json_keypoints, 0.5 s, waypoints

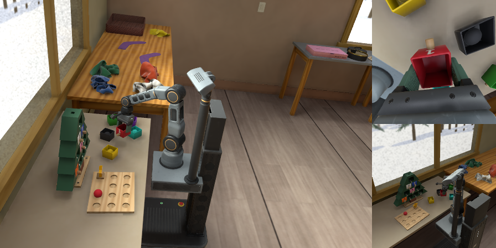R 383 -118 116, 11 13 -99, 80 -61 0, 65. Base. Camera 221 1678 1261, -11 -85 -51, -99 5 13
{"arm": {"points": [370.2, -134.1, 234.0, 349.2, -92.3, 115.6, 416.8, -143.8, 115.9]}, "base": [0.0, 0.0, 0.000]}

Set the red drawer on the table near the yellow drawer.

{"arm": {"points": [358.6, 38.9, 232.9, 318.9, 61.5, 114.7, 400.3, 58.1, 114.8]}, "base": [0.1, 0.0, 0.000]}
